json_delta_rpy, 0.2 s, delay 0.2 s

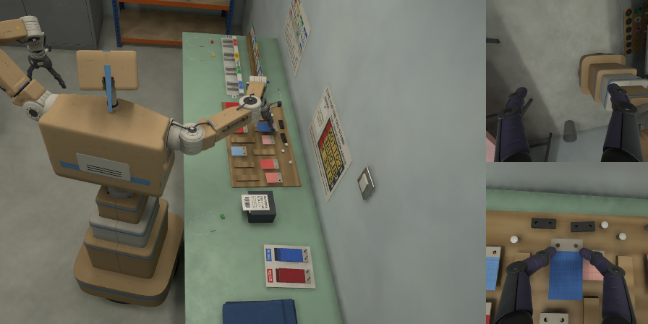R 495 -597 68, 14 -48 -87, -96 -28 0, 37, tips 0 -26 146, 0 28 147. L 289 414 235, 0 0 -100, 0 -100 0, 126, tips 0 75 146, 0 -74 147. Base. Camera -915 -454 1528, 62 -2 -79, 16 -98 15

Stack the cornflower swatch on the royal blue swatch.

{"right": {"position": {"x": -38.9, "y": -26.5, "z": 1.0}, "rotation": {"roll": -0.1, "pitch": -0.2, "yaw": -0.3}, "grip": 0.18}, "left": {"position": {"x": -0.3, "y": -0.7, "z": 0.4}}}
